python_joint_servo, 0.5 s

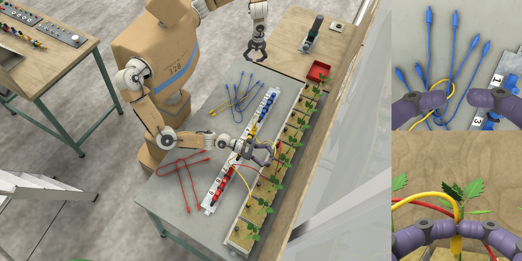R joints 40 16 -58 66 30 -12 130, 675 -163 1022, 99 17 1, 17 -99 0, 0, tips 0 -8 130, 0 8 131. L joints 121 50 -116 119 -77 12 -2, 359 329 1035, 7 0 -100, 94 35 7, 18, tips 0 17 130, 0 -17 131. Torso joints 560. Base. Camera 634 -775 2083, -27 45 -85, 86 51 0
right.servo_j([0.693, 0.271, -1.011, 1.154, 0.519, -0.218, 2.268])
right.gripper.move(0.000)
right.move_thumb(0.000, -0.008, 0.130)
right.move_index(0.000, 0.008, 0.131)
left.servo_j([2.111, 0.864, -2.020, 2.081, -1.351, 0.205, -0.042])
left.gripper.move(0.018)
left.move_thumb(0.000, 0.017, 0.130)
left.move_index(0.000, -0.017, 0.131)
torso.move(0.560)
base.move(0.000, 0.000, 0.000)

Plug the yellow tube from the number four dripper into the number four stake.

right.servo_j([0.687, 0.267, -1.013, 1.145, 0.525, -0.210, 2.264])
right.move_thumb(0.000, 0.013, 0.112)
right.move_index(0.000, -0.024, 0.101)
left.servo_j([2.111, 0.864, -2.020, 2.080, -1.351, 0.205, -0.043])
